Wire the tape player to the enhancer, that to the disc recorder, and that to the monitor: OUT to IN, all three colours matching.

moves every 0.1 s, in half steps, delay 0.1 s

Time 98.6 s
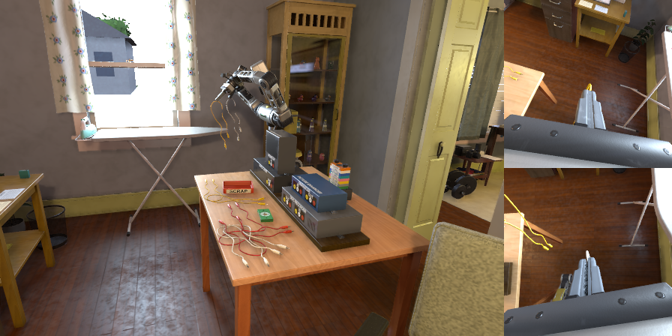C518 R458548817459588478453500588003e475535893 L440547754434571474464501593000e525513713

B546499496
B534500497
B519500498
hold
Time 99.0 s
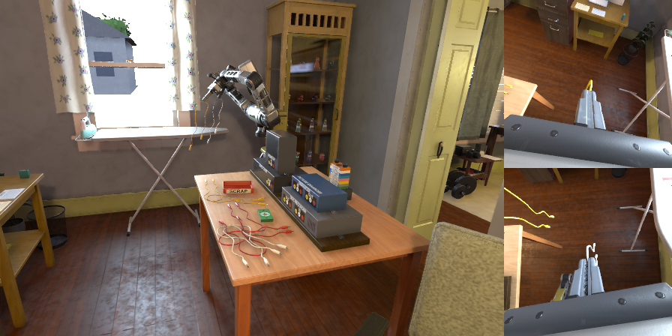C518 R440548812459589478454500589003e455535887 L421547749434571475465501594000e502513706

hold
B500500500
B503500500
B505500500
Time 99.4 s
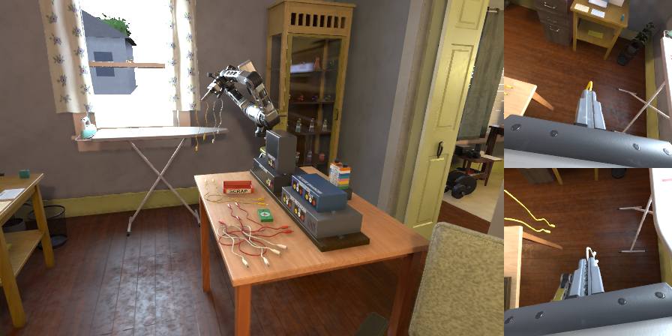C518 R441548813458588478454500589003e455535887 L422547750434570475465501594000e503513707

B506500500
B506500500
B507500499
B508500499
